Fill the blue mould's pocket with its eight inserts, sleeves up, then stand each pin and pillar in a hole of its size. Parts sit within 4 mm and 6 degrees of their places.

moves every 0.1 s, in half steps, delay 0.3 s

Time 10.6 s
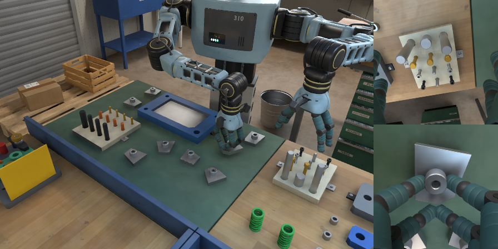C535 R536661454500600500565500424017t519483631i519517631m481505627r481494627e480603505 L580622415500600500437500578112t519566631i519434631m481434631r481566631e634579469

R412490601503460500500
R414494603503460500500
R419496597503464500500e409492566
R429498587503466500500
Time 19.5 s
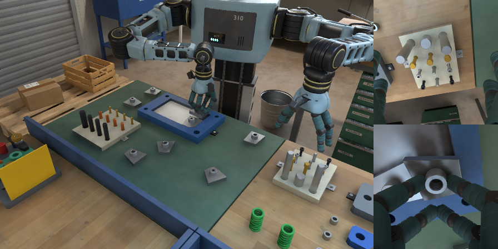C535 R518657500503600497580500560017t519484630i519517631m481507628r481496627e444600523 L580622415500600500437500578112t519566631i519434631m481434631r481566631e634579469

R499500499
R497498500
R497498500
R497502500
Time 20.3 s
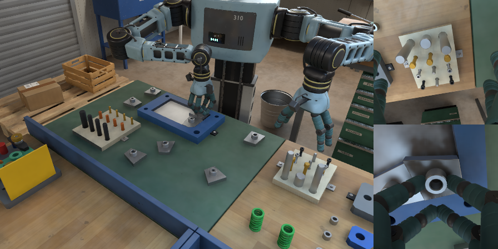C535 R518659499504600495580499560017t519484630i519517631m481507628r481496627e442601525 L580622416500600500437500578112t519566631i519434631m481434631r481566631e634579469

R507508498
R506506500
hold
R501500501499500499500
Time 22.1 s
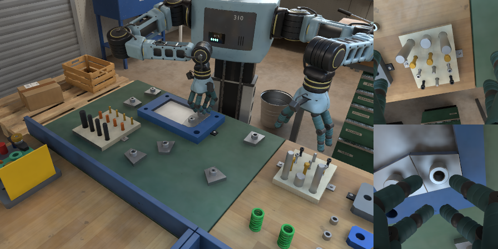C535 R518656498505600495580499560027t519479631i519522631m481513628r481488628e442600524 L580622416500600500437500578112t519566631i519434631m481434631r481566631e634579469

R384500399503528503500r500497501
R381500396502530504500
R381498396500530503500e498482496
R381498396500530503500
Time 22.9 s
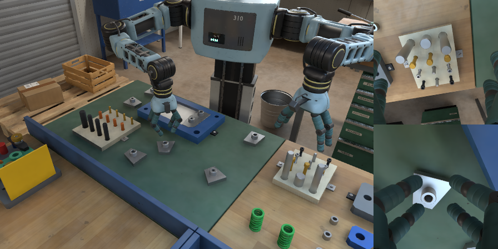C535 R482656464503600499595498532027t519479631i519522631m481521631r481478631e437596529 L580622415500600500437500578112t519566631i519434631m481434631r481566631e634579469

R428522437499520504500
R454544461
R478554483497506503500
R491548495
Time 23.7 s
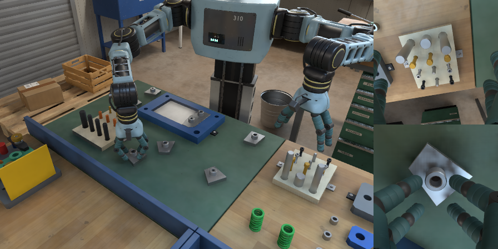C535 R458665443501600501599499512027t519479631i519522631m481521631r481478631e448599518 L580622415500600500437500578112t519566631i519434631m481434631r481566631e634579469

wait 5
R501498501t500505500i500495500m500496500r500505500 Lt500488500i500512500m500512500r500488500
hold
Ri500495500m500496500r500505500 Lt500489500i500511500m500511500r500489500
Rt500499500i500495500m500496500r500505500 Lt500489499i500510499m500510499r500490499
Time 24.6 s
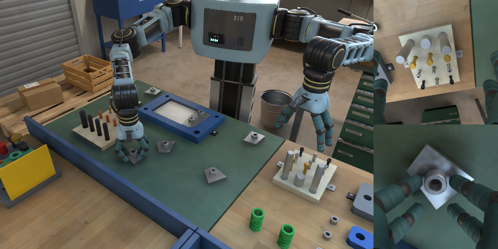C535 R458666443500600500599500512027t519479631i519522631m481521631r481478631e448599519 L580622415500600500437500578112t519566631i519434631m481434631r481566631e634579469

Ri500499500m500496501r500505500 Lt500489500i500511500m500511500r500489500
Rm500496501 Lt500489500i500511500m500511500r500489500
Rt500505499i500494498m500496499r500505498 Lt500488500i500512500m500512500r500488500
Rt500511497i500484494m500489495r500512495 Lt500488500i500511500m500511500r500489500
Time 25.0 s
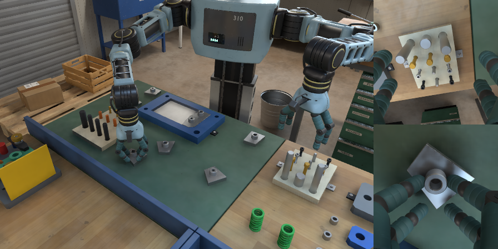C535 R459666443500600500599500512021t519482631i519518632m481517631r481484631e448599518 L580622415500600500437500578089t519552631i519447631m481447631r481553631e634579469

Rt500516494i500477490m500482490r500519490 Lt500488500i500511500m500511500r500489500
Rt500516494i500476489m500483491r500517491 Lt500488500i500512500m500512500r500488500
Rt500516494i500475489m500487493r500513493 Lt500488500i500512500m500512500r500488500
Lt500495500i500512500m500512500r500488500
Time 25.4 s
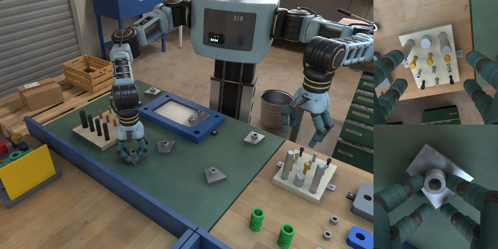C535 R459666443500600500599500512019t519482631i519517631m481512630r481490630e448599518 L580622415500600500437500578062t519537631i519460631m481460631r481540631e634579469

Lt500495500i500506500m500506500r500494500
Ri500476489 Li500505500m500505500r500495500
Lt500494498i500506498m500506498r500494498
Lt500499500i500502500m500502500r500498500
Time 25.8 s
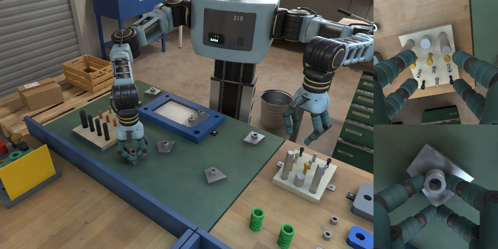C535 R459666443500600500599500512017t519483631i519516631m481507627r481495627e448599518 L580622415500600500437500578035t519524631i519473631m481473631r481527631e634579469

L499498504i500501500m500501500r500499500
L496498504
R500490503 L490498505
R502476504500502500500 L483500506
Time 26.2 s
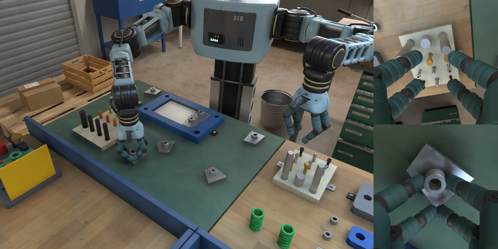C535 R459666443500600500599500512017t519483631i519516631m481507627r481496627e448599518 L580622415500600500437500578025t519520630i519479631m481479631r481521631e634579469

R508452515500512500500e485476508 L475500510
R520426532500526500500 L465498514
R534422558500546500500 L457496517
R547440582500566500500 L448496518
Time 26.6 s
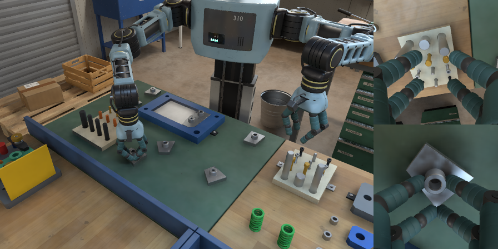C535 R459665443500600500599500512017t519483631i519516631m481507627r481496627e448599519 L578622416500600500437500578028t519522631i519478631m481478631r481522631e633579469

R559466601500582500500 L441498519
R567484610501592499500 L439498520
R571492614501596499500e465504550 L439500520
R573496619503596497500e469504548 L439500520
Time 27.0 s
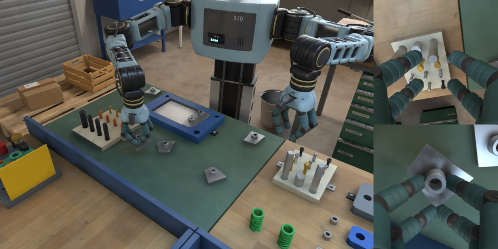C535 R464653451500600499599500488017t519483631i519516631m481507627r481496627e440594525 L571622418500600500437500578028t519522631i519478631m481478631r481522631e629579467

R575498623503596497500e475508545 L439508520
R576498624503596497500e480510539 L437518518
R574498617503592497500e486510530 L437534518
R567498605503582497500 L437550518499500501500
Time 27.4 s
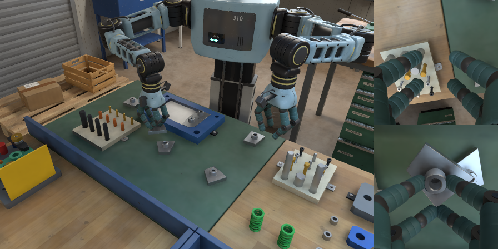C535 R475652470499600499577500437017t519483631i519516631m481507627r481496627e433595534 L560622420500600500437500578028t519522631i519478631m481478631r481522631e622579464

R553500581501564499500 L439564520
R535504557501544499500 L439574520
R521512533501524499500 L439580520
R511524515 L440582518
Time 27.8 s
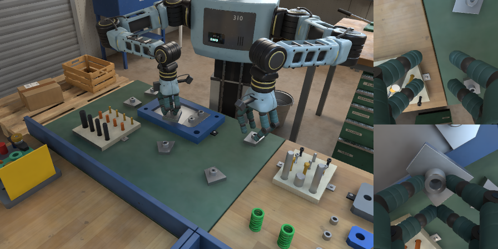C535 R488652491499600499532499405017t519483631i519516631m481507627r481496627e430597541 L549627423500600500437500578028t519522631i519478631m481478631r481522631e614580462

R505524507 L444582517
R503516503 L448580515
L458574513
L468566511
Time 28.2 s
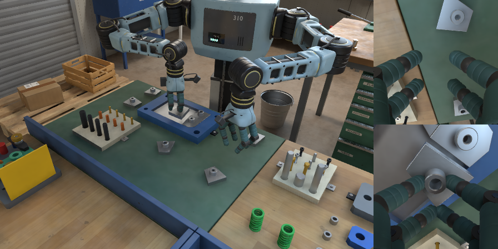C535 R492654498500600499513499401017t519483631i519516631m481507627r481496627e430599542 L537641426500600500437500578028t519522631i519478631m481478631r481522631e606586461

L478550509
L485534508
L492520506
hold
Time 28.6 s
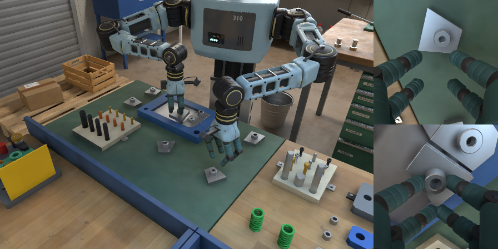C535 R492656498500600500513500401017t519483631i519516631m481507627r481496627e430600542 L529655428500600500437500578028t519522631i519478631m481478631r481522631e598592461

hold
hold
hold
hold
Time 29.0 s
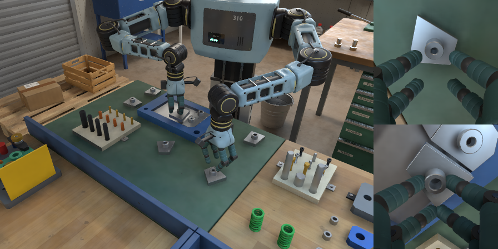C535 R492656498500600500513500401017t519483631i519516631m481507627r481496627e430600542 L526660428500600500437500578028t519522631i519478631m481478631r481522631e595594461

hold
L504498501
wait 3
R503498500
R504498501497502503500
R506500503495502506500
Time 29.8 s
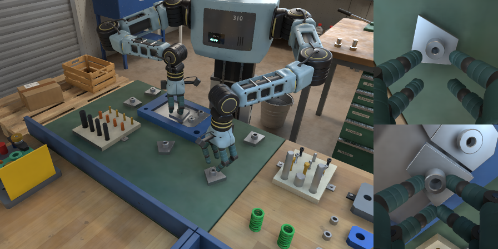C535 R492656498500600500513500401017t519483631i519516631m481507627r481496627e430600542 L527660428500600500437500578028t519522631i519478631m481478631r481522631e596594461

R504502504
R503508503
R501510501
R501512501
R501510499
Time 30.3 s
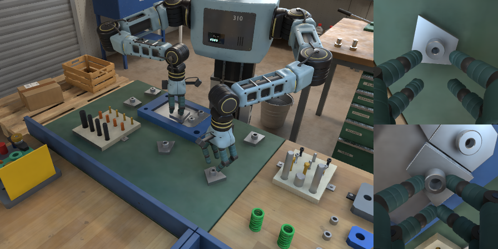C535 R493657498497600498512498401017t519483631i519516631m481507627r481496627e430600541 L527660428500600500437500578028t519522631i519478631m481478631r481522631e596594461

R503510497
R503508497
hold
R503502500
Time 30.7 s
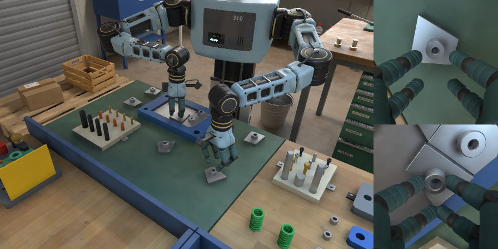C535 R493659498497600498512498401017t519483631i519516631m481507627r481496627e431601541 L527660428500600500437500578028t519522631i519478631m481478631r481522631e596594461

hold
hold
hold
R501498501499500501500t500509497i500484494m500492497r500507497 L503512500
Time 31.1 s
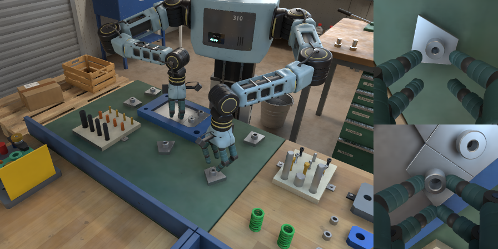C535 R493661497497600498512498401017t519483631i519516631m481507627r481496627e431602541 L527659428500600500437500578028t519522631i519478631m481478631r481522631e596594461

R501492501t500502499i500497499m500499499r500501499 L503524500
R501474501t500498500i500502500m500502500r500498500 L503534500
R499450499500496500500t500496500i500504500m500504500r500496500 L501534501
R487416496500480500500t500496500i500505500m500505500r500496500 L501522501
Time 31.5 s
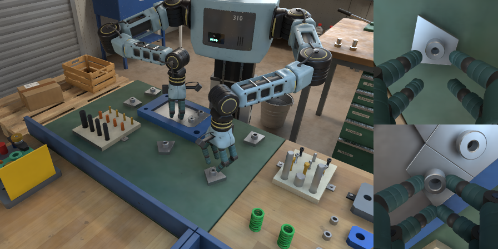C535 R493661497497600497512498401018t519483631i519516631m481507628r481495627e431602541 L527661428500600500437500578028t519522631i519478631m481478631r481522631e596594461

R470394491503460500500t500498500m500508501r500490501
R450404487504430501500m500509502r500489502
R434430480504406501500m500508503r500490503e482458532
R424462479506390503500i500500499m500506502r500493502e480472539
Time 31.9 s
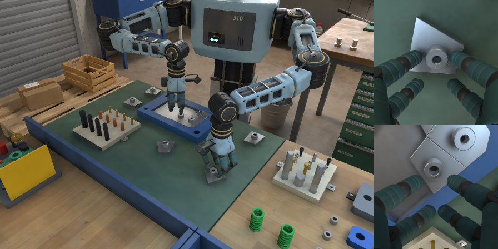C535 R491651496497600497519497402026t519478631i519521632m481511628r481491628e430599541 L527666428500600500437500578028t519522631i519478631m481478631r481522631e595597462

R421484479504384501500e486478536
R423496481504382501500m500503501r500497501
R424498482504382501500
R426498486503382503500
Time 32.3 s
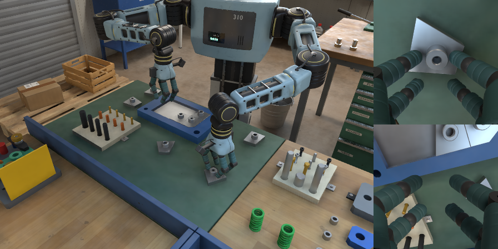C535 R480639493498600498569500427028t519478631i519522631m481520630r481481630e427591546 L527666428500600500437500578028t519522631i519478631m481478631r481522631e595596462

R429500489501382501500
R430500493501384501500
R435500497501392501500
R448498498501414501500
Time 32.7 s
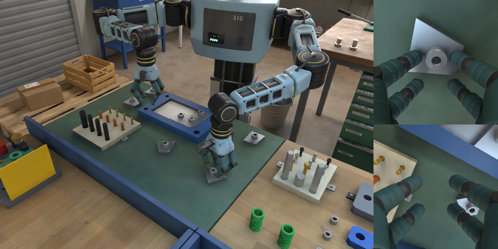C535 R466639489499600499600501491027t519478631i519522631m481522631r481479631e424590552 L527666428500600500437500578028t519522631i519478631m481478631r481522631e595597462

R465498500500440500500
R482498499500466500500
hold
hold
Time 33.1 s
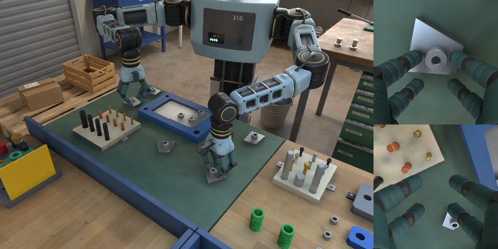C535 R455639488500600500587500549027t519478631i519522631m481522631r481479631e423590557 L527666428500600500437500578028t519522631i519478631m481478631r481522631e595597462

R503498503
hold
Lt500495500i500505500m500505500r500495500
hold
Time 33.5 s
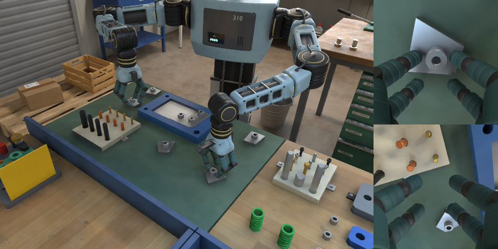C535 R453639488500600500581500558027t519478631i519522631m481522631r481479631e423590558 L527666428500600500437500578028t519522631i519478631m481478631r481522631e595597462

Lt500495500i500505500m500505500r500495500
Lt500500499i500505500m500505500r500495500
Lt500498500i500502500m500501500r500499500
Lt500493498i500510497m500508497r500492497
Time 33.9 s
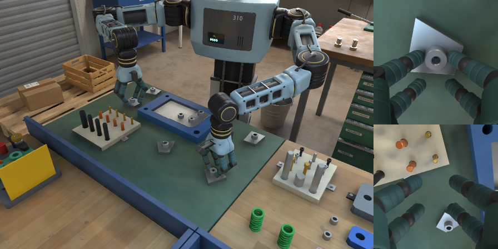C535 R453639488500600500581500558027t519478631i519522631m481522631r481479631e423590558 L527666428500600500437500578021t519518631i519481631m481482631r481518631e595597462

Lt500486495i500518492m500516493r500484493
Lt500483493i500523489m500521490r500479490
Lm500515492r500485492
Li500524489m500511494r500489494
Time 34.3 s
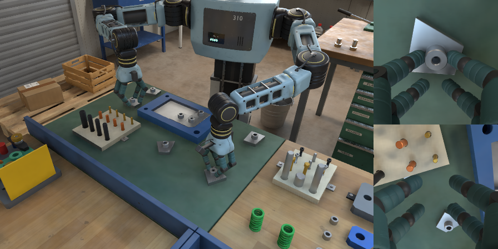C535 R453639488500600500581500558027t519478631i519522631m481522631r481479631e423590558 L527666428500600500437500578019t519518631i519482632m481487630r481513630e595597462

L503496503t500484494
L502484504
L500466508500496500500
L496438528500482500500
L489422553500466500500
L482428587499446501500
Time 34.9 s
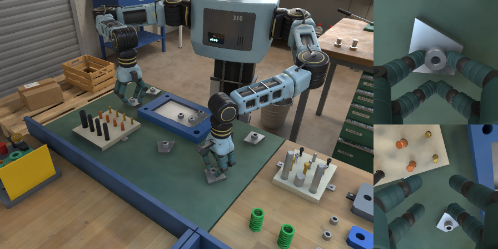C535 R453639488500600500581500558027t519478631i519522631m481522631r481479631e423590558 L527666428500600500437500578017t519516631i519483631m481494627r481506627e595597462

L475450613500430500500
L469474632501416501500
L465490636501410501500
L463496637501408501500
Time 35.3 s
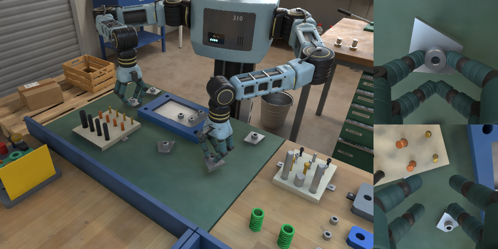C535 R453639488500600500581500558027t519478631i519522631m481522631r481479631e423590558 L525655436500600499424500565017t519516631i519483631m481494627r481506627e597592461

L463498637503408500500
L465498636503408500500
L465498633503408500500
L464496630500408500500
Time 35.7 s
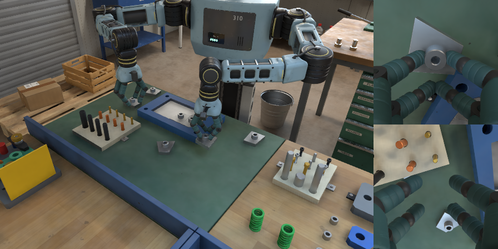C535 R453639488500600500581500558027t519478631i519522631m481522631r481479631e423590558 L518652458499600499402500519017t519516631i519483631m481494627r481506627e595592461

L466496629501408501500
L467498627501408501500
L468498620501408501500
L472496610500418500500
